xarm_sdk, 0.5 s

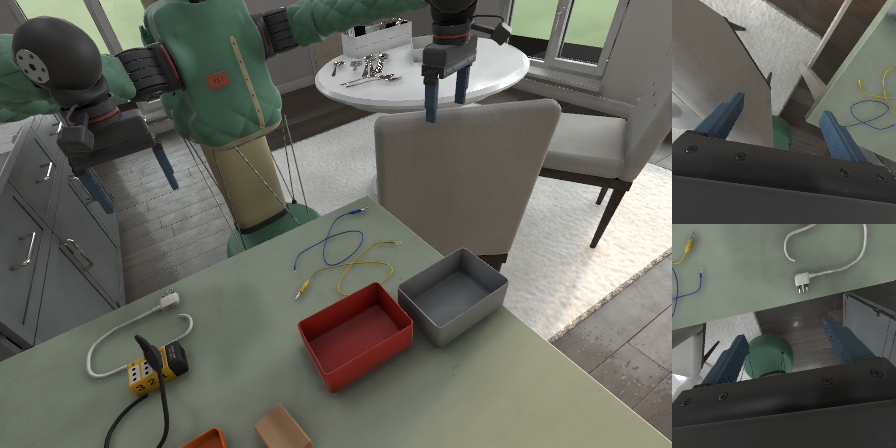R 740 -404 1028, 1 0 -100, -8 -100 0, 92. L 868 170 1016, 1 0 -100, 16 -99 0, 93. Camera 1326 -372 1309, -68 37 -64, 56 82 -13
right.set_servo_cartesian([739.6, -403.5, 1027.8, 179.8, -0.3, -4.5])
right.set_gripper_position(713)
left.set_servo_cartesian([867.9, 170.1, 1015.9, -179.9, -0.4, 9.5])
left.set_gripper_position(719)

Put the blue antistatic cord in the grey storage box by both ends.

right.set_servo_cartesian([793.9, -303.6, 973.7, 179.9, 0.4, -17.9])
right.set_gripper_position(410)
left.set_servo_cartesian([816.1, 58.3, 969.6, -180.8, 0.9, 40.3])
left.set_gripper_position(415)
